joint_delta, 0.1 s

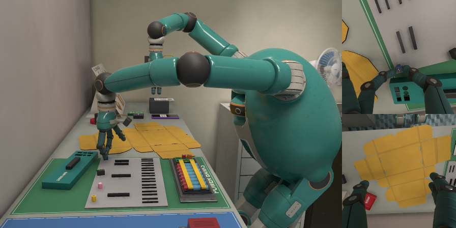R joints 154 64 -113 106 -55 77 151, 465 -130 211, 0 0 -100, 0 100 0, 126, tips 0 -75 146, 12 74 147, -12 74 147. L joints 116 48 -94 64 -73 74 107, 639 156 31, 1 -6 -100, 37 93 -6, 59, tips 0 16 145, 12 -105 127, -12 -15 146. Torso joints 391. Base. Camera 538 1155 386, -11 -97 -22, -99 10 3

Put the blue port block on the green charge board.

L496499499499498496500499t500500500i500499499m500499500 B500500500
